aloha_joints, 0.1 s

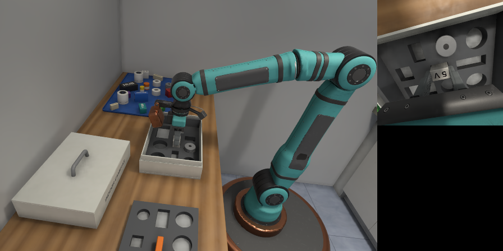R joints -16 -12 121 0 71 3, 500 123 875, 0 0 -100, -23 97 0, 41. Base. Camera 322 850 1442, 16 -82 -55, -96 -26 12
[-0.273, -0.212, 2.105, 0.000, 1.246, 0.044, 0.37, 0.000, 0.000, 0.000]

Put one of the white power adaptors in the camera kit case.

[-0.273, -0.210, 2.113, 0.000, 1.236, 0.044, 0.32, 0.000, 0.000, 0.000]
